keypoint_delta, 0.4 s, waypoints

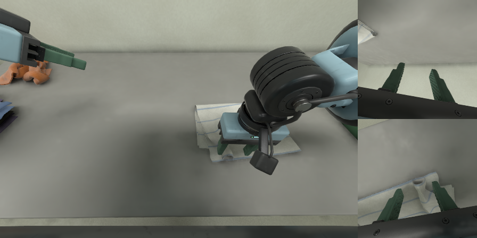R 141 319 152, 0 100 1, -100 0 3, 58. L -252 162 309, 47 67 58, -78 0 63, 51. Base. Head 0 52. Camera 372, 0 78 62, 100 0 0

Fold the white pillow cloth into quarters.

R501501499505500504496500497 L500500500 B500500500
